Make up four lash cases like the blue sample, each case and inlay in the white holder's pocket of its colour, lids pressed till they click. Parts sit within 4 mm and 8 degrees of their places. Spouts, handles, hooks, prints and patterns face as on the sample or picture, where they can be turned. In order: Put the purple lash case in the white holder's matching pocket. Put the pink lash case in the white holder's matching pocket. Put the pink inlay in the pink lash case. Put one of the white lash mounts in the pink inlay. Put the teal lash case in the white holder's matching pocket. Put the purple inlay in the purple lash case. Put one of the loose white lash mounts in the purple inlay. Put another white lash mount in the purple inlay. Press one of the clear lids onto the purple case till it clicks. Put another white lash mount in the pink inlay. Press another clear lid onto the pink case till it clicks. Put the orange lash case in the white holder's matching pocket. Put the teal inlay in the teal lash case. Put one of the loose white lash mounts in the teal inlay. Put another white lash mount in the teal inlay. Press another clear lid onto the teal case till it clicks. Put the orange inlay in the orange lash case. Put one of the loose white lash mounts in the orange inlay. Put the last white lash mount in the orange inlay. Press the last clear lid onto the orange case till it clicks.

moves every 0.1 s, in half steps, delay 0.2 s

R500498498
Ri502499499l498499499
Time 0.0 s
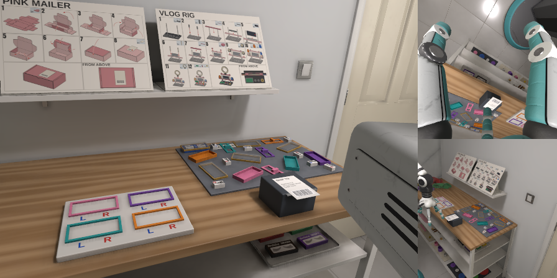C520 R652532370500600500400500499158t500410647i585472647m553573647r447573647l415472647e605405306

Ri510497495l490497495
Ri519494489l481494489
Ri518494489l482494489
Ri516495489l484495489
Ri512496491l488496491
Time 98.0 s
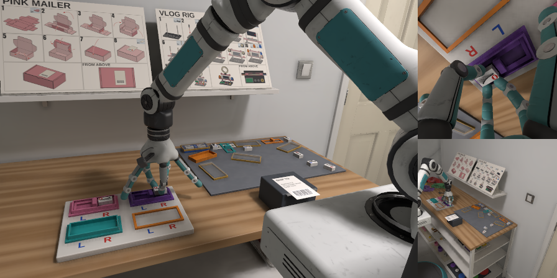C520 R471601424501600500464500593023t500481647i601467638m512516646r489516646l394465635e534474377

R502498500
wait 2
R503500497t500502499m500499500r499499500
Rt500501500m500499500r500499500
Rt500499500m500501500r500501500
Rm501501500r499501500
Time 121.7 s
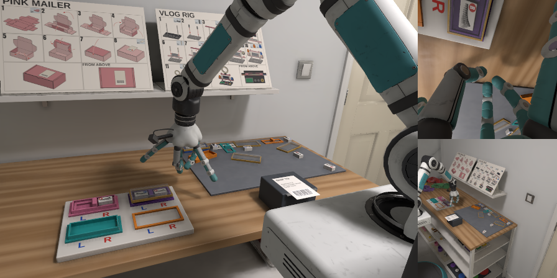C520 R487593444494599514537489592014t500485647i613464629m509512647r491513647l387463629e547467378

R580500569509572521500t500501499i500499500m499499499r501499499l501500500
R580498569507572523500t500501499i497501503m499498499r501499499l503501502
R578498569507572525500t500500501i501500500m499499501r501499501l499499499
R578498569506570527500t500501500i500501500m499499500r501499500l500500501
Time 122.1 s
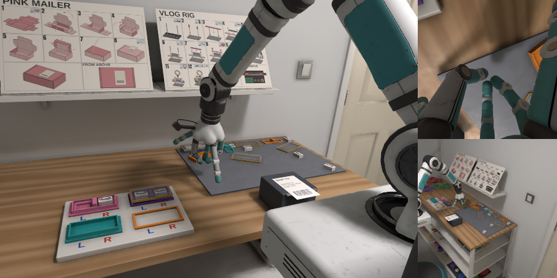C520 R503593459490597524581494559009t500488646i612463630m508510646r492511646l388464630e554465382

R578500567504570528500i499501501l503501503
R578500569504570530500t500499501i501500499m499500500r500499500l499500499
R578498569505568532500i504499496
R580498569503568534500i504499496r500500501l496499496
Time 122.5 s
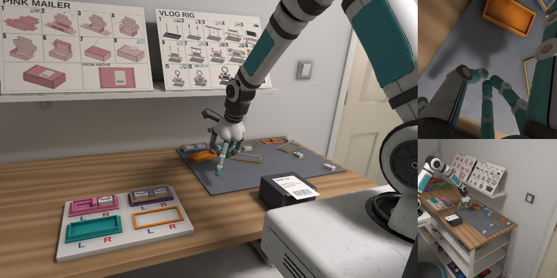C520 R520593474486593533599511509007t500489645i610465632m507509646r493509646l389464631e562465386

R580498569502566536500i504499496
R578500569502566538500i502499498
R576500567502564538500l498499498
R573502564500560537500
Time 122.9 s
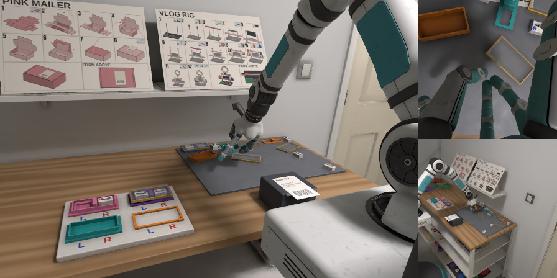C520 R536593489482589543585535461008t500488647i610465632m507510647r492510647l391465633e569467392

R565506564500554537500i504499496
R544524562501546533500l496499496
R510530563501534524500
R464522561501518512500
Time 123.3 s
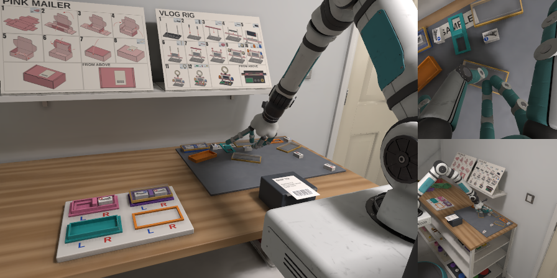C520 R551594504479583551547554431008t500488647i610464632m507510647r492510647l391465633e576471399

R431508558i502499497
R429500548
R444496537
R470496521i502499498
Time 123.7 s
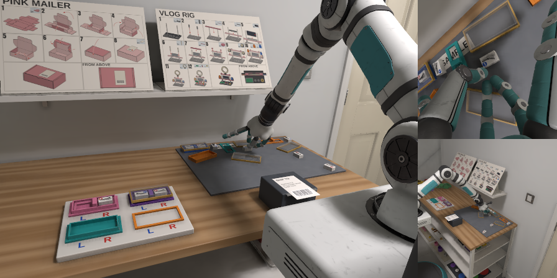C520 R546599518479581555529559424008t500488647i610465632m507510647r492510647l391465633e573481408

Ri502499498
hold
hold
hold
